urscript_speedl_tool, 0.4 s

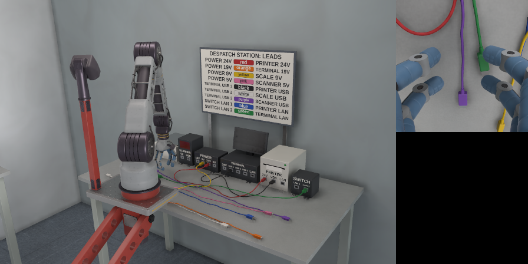R -203 796 1888, 0 100 0, -75 0 -66, 44, tips 18 -30 147, 18 30 147, -18 30 147, -18 -30 147. Base. Camera 1661, -1 31 95, 100 4 0

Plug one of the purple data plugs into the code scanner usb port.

speedl(in_tool([-0.122, 0.000, 0.048, 0.00, 0.00, 0.00]), a=5)
rq_move(201)
set_thumb([0.000, 0.016, -0.001])
set_index([0.000, -0.019, -0.001])
set_middle([0.000, -0.019, -0.001])
set_ring([0.000, 0.019, -0.001])
set_base([0.000, 0.000, 0.000])
